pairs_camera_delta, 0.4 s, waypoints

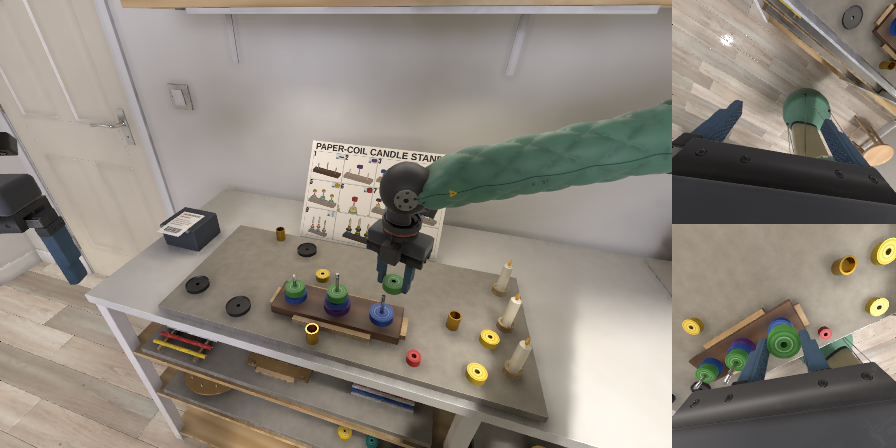R 117 115 634, 0 83 55, 82 31 -48, 43. L -377 60 379, 0 83 55, 100 -2 3, 110. Camera 586, 0 -83 -55

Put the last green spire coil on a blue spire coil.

R: position x=-20 y=+14 z=-2 rotation rx=-0.2 ry=-0.1 rz=+0.2 grip=-10 | L: position x=+0 y=+0 z=+0 rotation rx=+0.0 ry=-0.2 rz=+0.2
